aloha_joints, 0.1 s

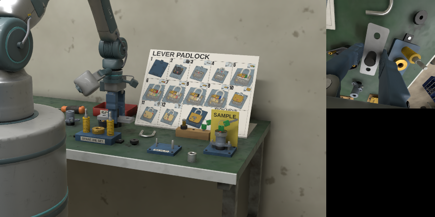R joints -8 48 102 0 29 -93, 572 80 55, -1 0 -100, -98 -20 1, 41. Torso joints 248. Base. Camera -743 -943 518, 82 51 -25, 53 -85 1
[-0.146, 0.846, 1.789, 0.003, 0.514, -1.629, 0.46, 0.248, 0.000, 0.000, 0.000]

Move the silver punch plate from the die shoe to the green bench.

[-0.145, 0.883, 1.784, 0.002, 0.472, -1.630, 0.36, 0.248, 0.000, 0.000, 0.000]
